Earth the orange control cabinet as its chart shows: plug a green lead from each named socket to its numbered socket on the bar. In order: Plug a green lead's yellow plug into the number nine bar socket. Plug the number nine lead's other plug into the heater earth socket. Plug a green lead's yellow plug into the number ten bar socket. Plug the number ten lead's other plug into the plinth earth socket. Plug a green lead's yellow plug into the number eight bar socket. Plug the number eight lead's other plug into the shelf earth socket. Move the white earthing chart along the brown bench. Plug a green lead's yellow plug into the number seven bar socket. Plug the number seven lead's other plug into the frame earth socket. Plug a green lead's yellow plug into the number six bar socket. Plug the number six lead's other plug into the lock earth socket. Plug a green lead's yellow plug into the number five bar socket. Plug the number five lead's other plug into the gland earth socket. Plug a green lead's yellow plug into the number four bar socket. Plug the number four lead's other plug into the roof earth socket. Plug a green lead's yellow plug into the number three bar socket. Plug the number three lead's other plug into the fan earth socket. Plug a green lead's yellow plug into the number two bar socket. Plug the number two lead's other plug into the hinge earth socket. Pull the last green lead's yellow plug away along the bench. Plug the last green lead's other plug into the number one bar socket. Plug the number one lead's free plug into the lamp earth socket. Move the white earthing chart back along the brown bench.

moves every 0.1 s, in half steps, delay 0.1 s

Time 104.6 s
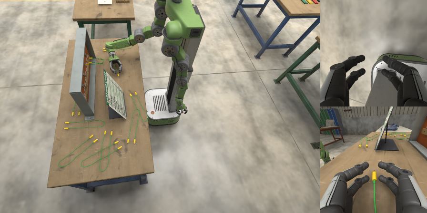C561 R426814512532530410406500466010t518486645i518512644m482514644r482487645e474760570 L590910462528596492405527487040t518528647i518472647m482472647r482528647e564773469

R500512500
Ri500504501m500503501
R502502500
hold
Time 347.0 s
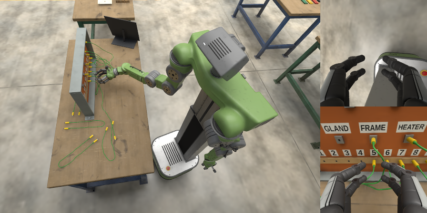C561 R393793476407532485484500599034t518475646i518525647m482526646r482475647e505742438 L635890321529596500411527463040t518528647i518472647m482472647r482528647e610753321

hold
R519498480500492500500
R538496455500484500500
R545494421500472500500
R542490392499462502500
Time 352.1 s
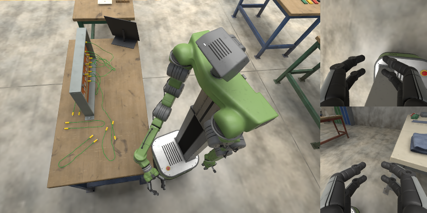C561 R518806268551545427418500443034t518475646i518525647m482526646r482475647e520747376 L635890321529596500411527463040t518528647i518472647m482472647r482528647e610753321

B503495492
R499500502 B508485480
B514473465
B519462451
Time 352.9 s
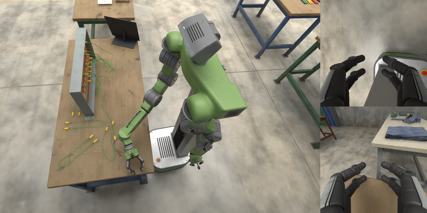C561 R473806307531545416406500465034t518475646i518525647m482526646r482475647e502747411 L600890330529596493405527486040t518528647i518472647m482472647r482528647e576753336

B526444427
B525448432
B522454440
B518463450
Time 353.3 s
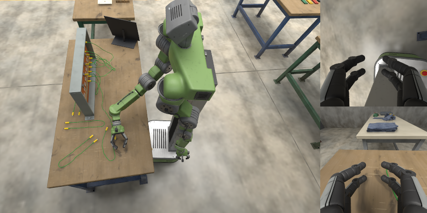C561 R444806346514545412401500484034t518475646i518525647m482526646r482475647e494747442 L573889343527595487404528505040t518528647i518472647m482472647r482528647e551753353

B514472463
B509483477
hold
hold
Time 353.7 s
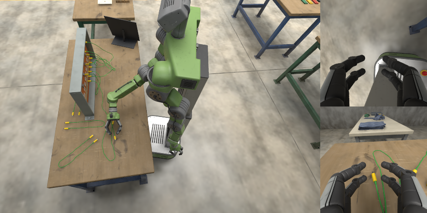C561 R436806363507545411400500492034t518475646i518525647m482526646r482475647e493747454 L565889350526595485405528512040t518528647i518472647m482472647r482528647e543753361

hold
hold
hold
hold
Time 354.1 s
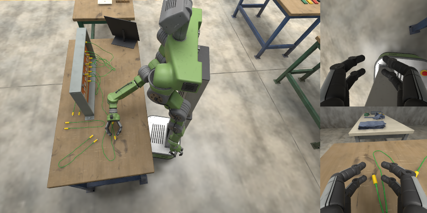C561 R437806361507546411400500492034t518475646i518525647m482526646r482475647e493747453 L565890348525596485405527513040t518528647i518472647m482472647r482528647e543753361

hold
hold
hold
hold
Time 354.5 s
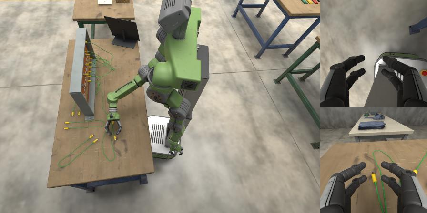C561 R437806361507545411400500492034t518475646i518525647m482526646r482475647e492747454 L565890349525596485405527512040t518528647i518472647m482472647r482528647e543753361

R498488502
R497478504
R497482504
hold
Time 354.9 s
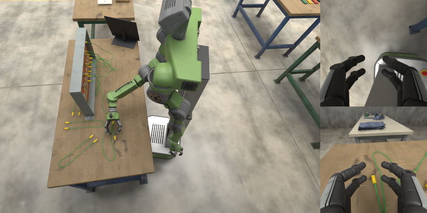C561 R436803362507546411400500492034t518475646i518525647m482526646r482475647e493746454 L565890349525596485405527512040t518528647i518472647m482472647r482528647e543753361

hold
hold
R500508500t500502500i500497500m500498500r500503500
R502518500500498500500t500504500i500495500m500496500r500506500
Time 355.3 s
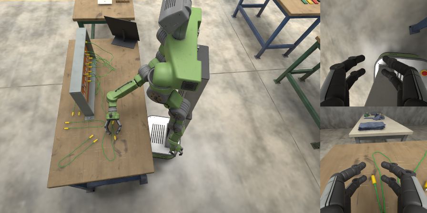C561 R436804361507545411400500492033t518475646i518525647m482525646r482475647e493746454 L565890349525596485405527512040t518528647i518472647m482472647r482528647e543753361

R502528500t500504500i500495500
R502532500500498500500t500504500i500496500m500496500
R502532500500498500500i500496499r500504499
R502528500500498500500t500510497i500485495m500486496r500516495
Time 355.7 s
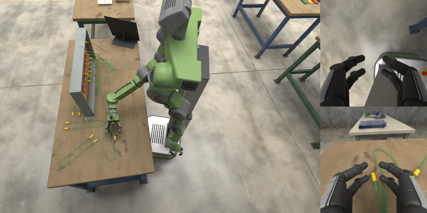C561 R436810361509545411400500490023t518480646i518519646m482521646r482481647e490747452 L565890349525596485405527512040t518528647i518472647m482472647r482528647e543753361

R502526502t500501500i500498500m500499500r500502500
R500520502t500498501i500503501m500501501r500496501
R500516502500500500500
R500510502i500504501m500502501
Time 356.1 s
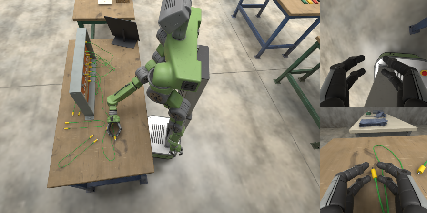C561 R436815361509545411401500489019t518482646i518517646m482518646r482483646e487747451 L565890349525596485405527512040t518528647i518472647m482472647r482528647e543753361

hold
R500500502
hold
hold
R496500503
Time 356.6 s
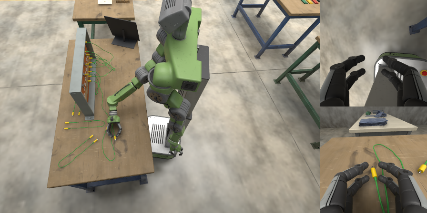C561 R436816361509545411401500490021t518481647i518519646m482518646r482481646e487747450 L565890349525596485405527512040t518528647i518472647m482472647r482528647e543753361

R494500503
hold
Rm500501500
hold
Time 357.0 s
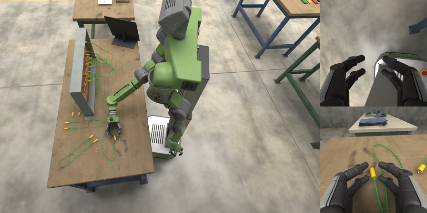C561 R436816361509545411401500489021t518481647i518519646m482518646r482481646e486747450 L565890349525596485405527512040t518528647i518472647m482472647r482528647e543753361

Rm500502501
Rm500491500
Rm500483493r500501500
Rm500492497r500516494
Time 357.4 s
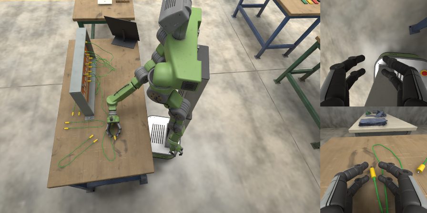C561 R436816361509545411401500490021t518481647i518519646m482508643r482481646e486747450 L565890349525596485405527512040t518528647i518472647m482472647r482528647e543753361

R500500502m500490497r500501499
Rm500485491r500504501
Rm500484491r500516493
Rm500491494r500521490
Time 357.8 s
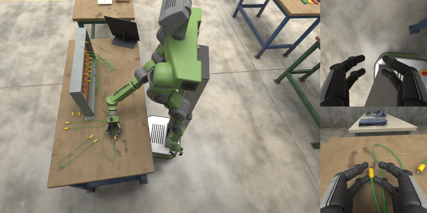C561 R435816361509545411401500489021t518481647i518519646m482503641r482482647e486747450 L565890349525596485405527512040t518528647i518472647m482472647r482528647e543753361

Rm500493496r500522489
Rm500491495r500519491
Rm500489494r500517492
hold
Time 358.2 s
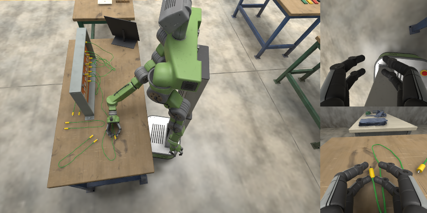C561 R436816361509545411401500489021t518481647i518519646m482507642r482486644e486747450 L565890349525596485405527512040t518528647i518472647m482472647r482528647e543753361

hold
hold
R500498502
hold
hold
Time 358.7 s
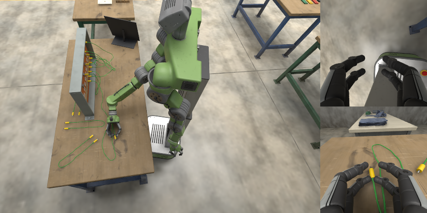C561 R436816361509545411401500490021t518481647i518519646m482507642r482486644e486747450 L565890349525596485405527512040t518528647i518472647m482472647r482528647e543753361

hold
hold
hold
R501498504
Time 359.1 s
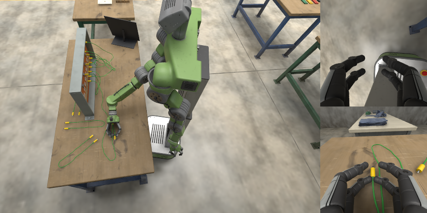C561 R436816361509545411401500489021t518481647i518519646m482507642r482489643e486747450 L565890349525596485405527512040t518528647i518472647m482472647r482528647e543753361

hold
R500498502
hold
Rm500489495r500512497
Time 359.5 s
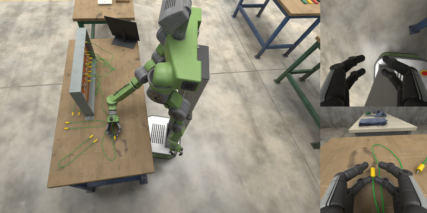C561 R435815361509545411401500489021t518481647i518519646m482507642r482489643e486747450 L565890349525596485405527512040t518528647i518472647m482472647r482528647e543753361

Rm500485491r500516492
Rm500486492
R502500502
Rm500488493
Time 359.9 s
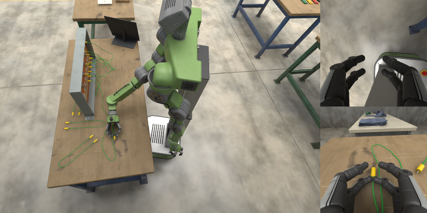C561 R436815361509545411401500490021t518481647i518519646m482505641r482490644e486747450 L565890349525596485405527512040t518528647i518472647m482472647r482528647e543753361

hold
Rr500516491
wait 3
R500490502
R500480502
R500462502
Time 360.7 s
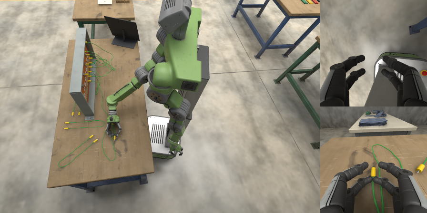C561 R436814361509546411401500489022t518481647i518519646m482505641r482490644e487747451 L565890349525596485405527512040t518528647i518472647m482472647r482528647e543753361

R502454502
R500454502
R500464500
R500480500
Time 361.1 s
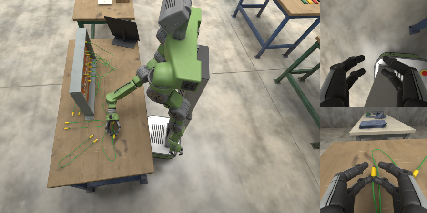C561 R436805361509546411401500490022t518481647i518519646m482505641r482490644e491746453 L565890349525596485405527512040t518528647i518472647m482472647r482528647e543753361

hold
hold
hold
hold
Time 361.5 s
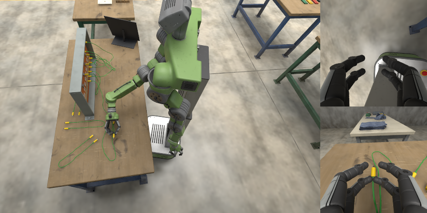C561 R435804361509545411401500489022t518481647i518519646m482505641r482490644e491746453 L565890349525596485405527512040t518528647i518472647m482472647r482528647e543753361

hold
hold
hold
hold
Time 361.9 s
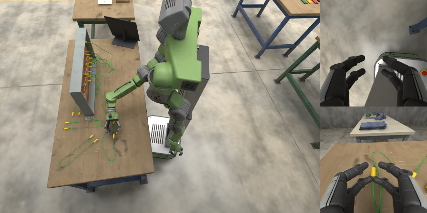C561 R436804361509545411401500489022t518481647i518519646m482505641r482490644e491746453 L565890349525596485405527512040t518528647i518472647m482472647r482528647e543753361

R493480523500512500500
R484458547498528500500
R475440572498544500500
R468432589498554500500
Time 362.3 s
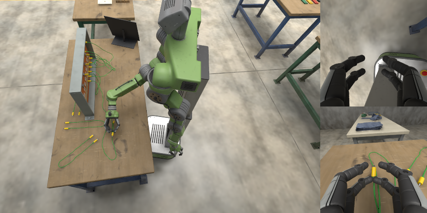C561 R433799367497545411400500503022t518481647i518519646m482504640r482493642e501747461 L565890348526596485405527512040t518528647i518472647m482472647r482528647e543753361

R459434600498560500500
R453444603498562500500
R452454605500562500500
R452462609500560500500
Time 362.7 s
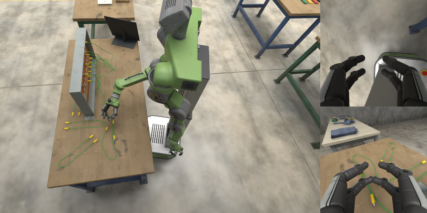C561 R423786389460545420411500545022t518481647i518519646m482504640r482493642e519744471 L565890349525596485405527512040t518528647i518472647m482472647r482528647e543753361

R457468615500560500500
R463474618500558500500
R468476621502556500500e549488516
R472480623502554500500e542504512
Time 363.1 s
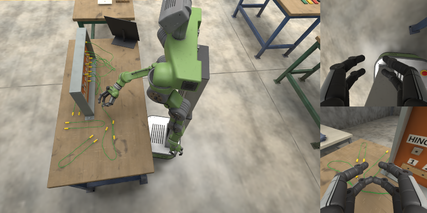C561 R414780414432546443436501577022t518481647i518519646m482504640r482493642e530739475 L565890349525596485405527512040t518528647i518472647m482472647r482528647e543753361

R470482623502554500500
R464484620502552500500
R450488606502546500500
R437492585502538500500
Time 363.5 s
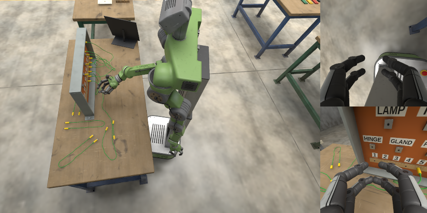C561 R407776440416547472468501595022t518481647i518519646m482504640r482493642e533738475 L565890349525596485405527512040t518528647i518472647m482472647r482528647e544753360

R436496551502526500500
R444498522
R467500507
R488500502500502500500
